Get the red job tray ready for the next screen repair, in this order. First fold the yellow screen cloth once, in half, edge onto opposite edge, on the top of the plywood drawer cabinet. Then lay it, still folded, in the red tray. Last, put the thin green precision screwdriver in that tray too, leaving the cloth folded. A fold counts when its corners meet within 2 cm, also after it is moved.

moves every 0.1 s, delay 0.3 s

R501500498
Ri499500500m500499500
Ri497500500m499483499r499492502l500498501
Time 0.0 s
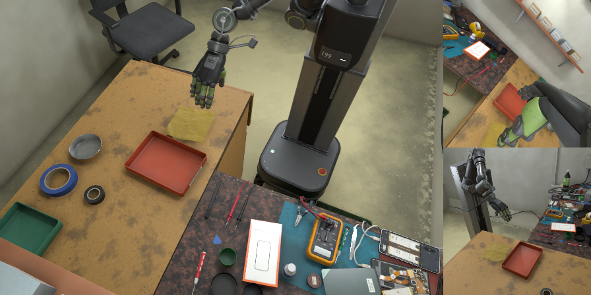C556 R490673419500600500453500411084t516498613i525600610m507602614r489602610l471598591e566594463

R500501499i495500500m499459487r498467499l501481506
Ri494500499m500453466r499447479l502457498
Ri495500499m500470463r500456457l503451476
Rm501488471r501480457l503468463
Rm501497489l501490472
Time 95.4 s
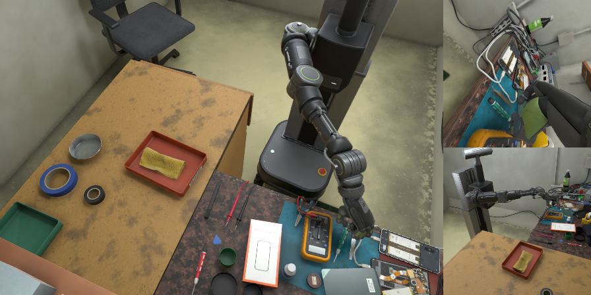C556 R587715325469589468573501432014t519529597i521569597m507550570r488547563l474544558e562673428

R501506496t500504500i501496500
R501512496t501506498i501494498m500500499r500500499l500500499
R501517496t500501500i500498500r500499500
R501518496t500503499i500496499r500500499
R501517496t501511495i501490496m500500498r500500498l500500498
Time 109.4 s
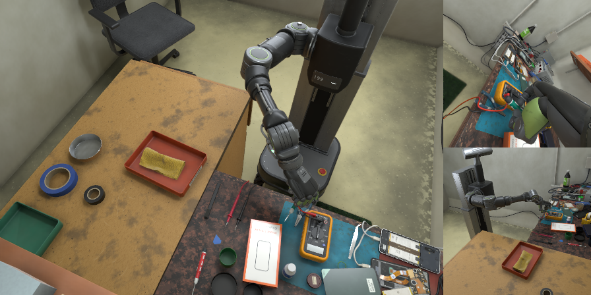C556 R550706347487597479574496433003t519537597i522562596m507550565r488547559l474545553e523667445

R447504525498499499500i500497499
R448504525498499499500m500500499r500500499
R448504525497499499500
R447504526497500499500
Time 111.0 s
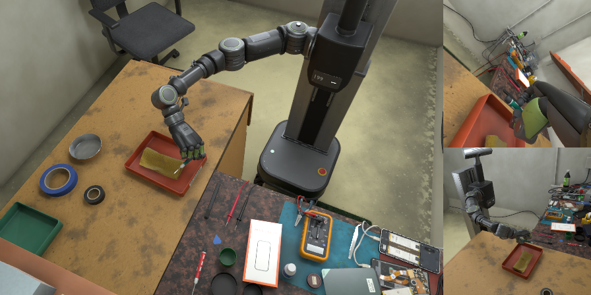C556 R472712385494593464576481438002t519537596i522562597m507550564r488547558l474545553e507677468

R501518498
R501515499
R500513500t500502499i500497499
R500512499i500498499m500499501r500500501l500500501
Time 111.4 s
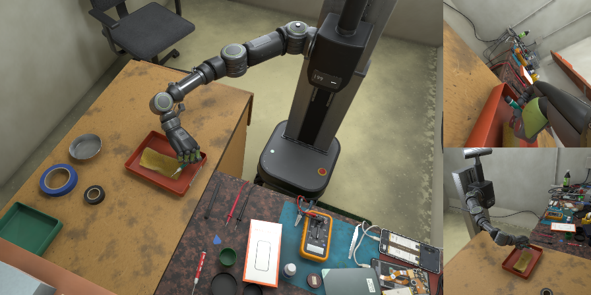C556 R469721387495593463576479438002t519537597i522562597m507550563r488547557l474545552e508680464

R501508499i500497498m500499502
hold
Rr500500501l500500501
hold
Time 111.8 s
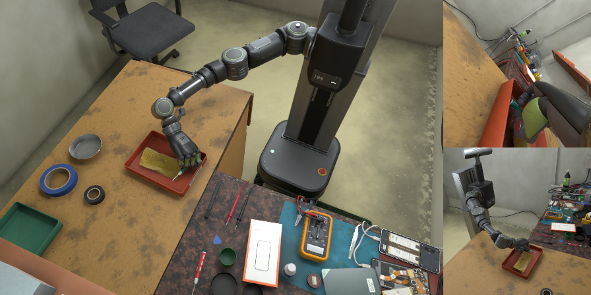C556 R469727387495593463576479438003t518537597i521562597m507550563r488547557l474545553e509682462

hold
hold
Rm500500501
Rt501500500i500499499m500500502r500500501l500500501
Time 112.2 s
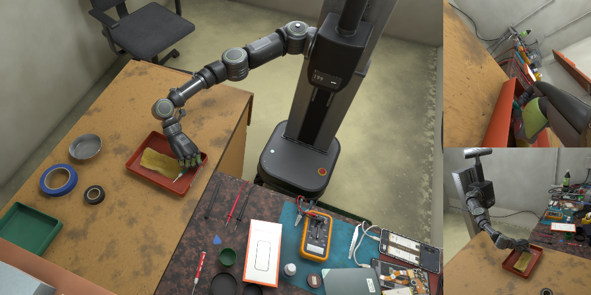C556 R469727387495593463576479438002t518537597i522562597m507550565r488547558l474545554e509682462

Rt500498500i499503500m500500504r500499503l500499503
R500501499t500497500i499505500m500500505r500499504l500499504
Rt500497500i499506501r500500504
Ri500503501
Ri500502501
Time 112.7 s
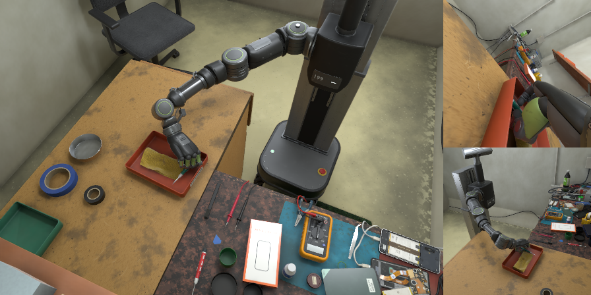C556 R469727387495593463576479438005t519536597i521564597m507549569r488546561l474544557e509682462

R500500499i500501500
hold
hold
R500499500
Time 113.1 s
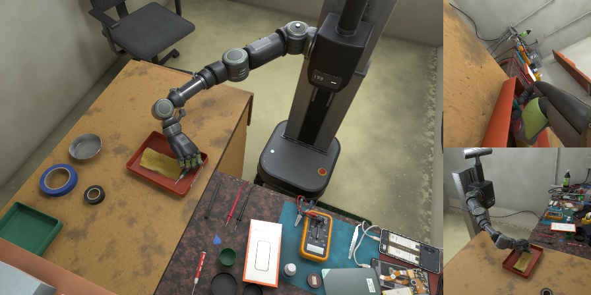C556 R469727387495593463576479438008t519534597i521567598m507549570r488547564l474544558e510682462

R501492500i500499500
R501484500
R502478501
R502475502
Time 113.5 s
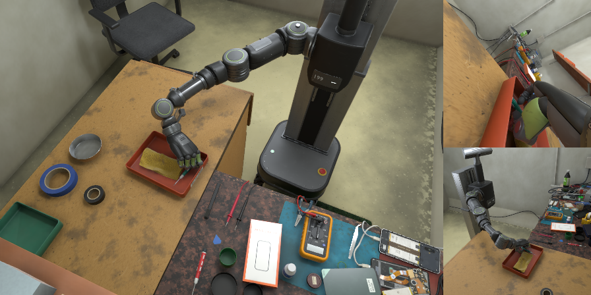C556 R469727387495593463576479438009t519534597i521568597m507549570r488547564l474544558e510682461

R504475504
R507475507e491495526
R513472514e487496539
R519467521e488495547
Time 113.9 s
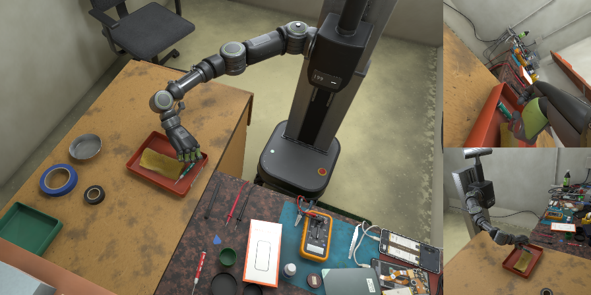C556 R469718387495593463576480438009t519533597i521567597m507549570r488547564l474544558e507679466

R522465525
R522468524
R518475518
R513483512
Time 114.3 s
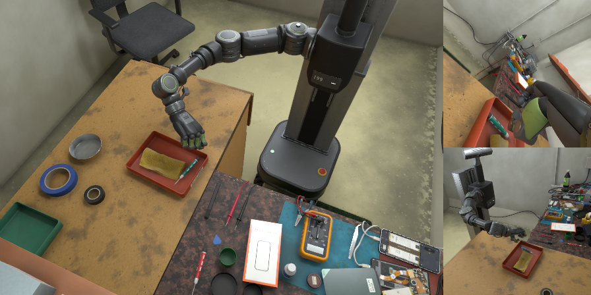C556 R475706394494593463576480438009t519533597i521567597m507549570r488547564l474544558e503677480

R507492505
hold
hold
hold
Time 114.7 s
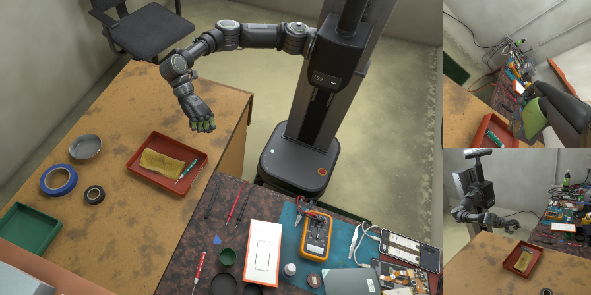C556 R481696402494593463576480438009t519533597i521567597m507549570r488547564l474544558e502674492

hold
hold
R500500500
R500500501
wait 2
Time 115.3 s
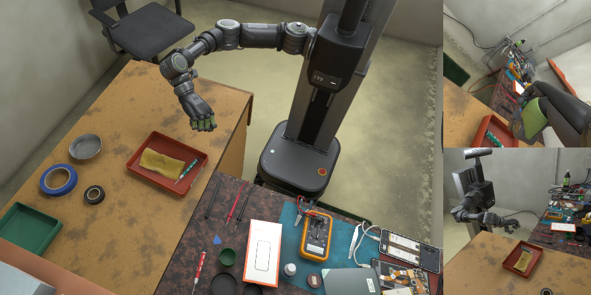C556 R481696402495593463576479438009t519533597i521567597m507549570r488547564l474544558e502674493

hold
hold
hold
hold
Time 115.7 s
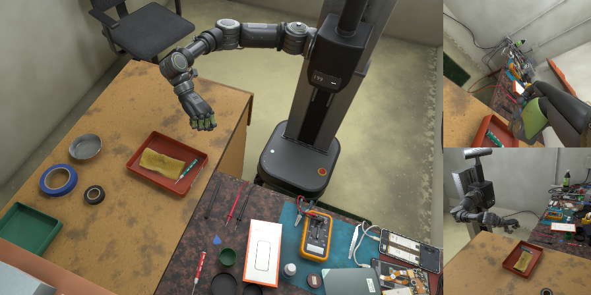C556 R481696402495593463576479438009t519533597i521567597m507549570r488547564l474544558e502674493

hold
hold
hold
hold
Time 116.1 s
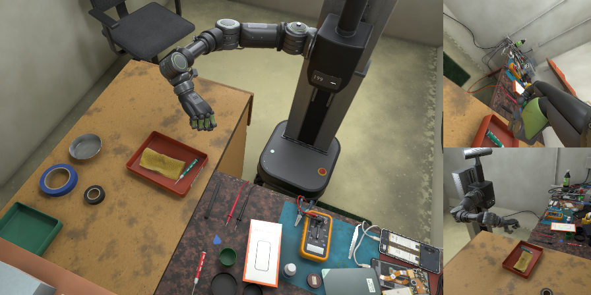C556 R481696402495593463576479438009t519533597i521567597m507549570r488547564l474544558e502674493

hold
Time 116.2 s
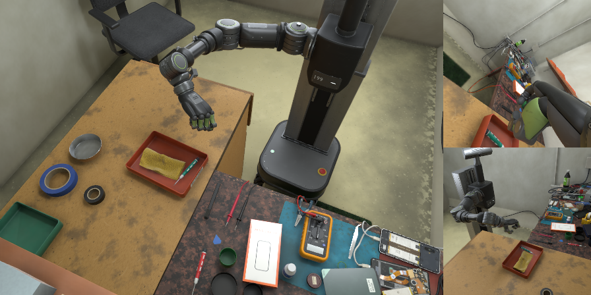C556 R481696402495593463576479438009t519533597i521567597m507549570r488547564l474544558e502674493

hold
hold
hold
hold
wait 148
done
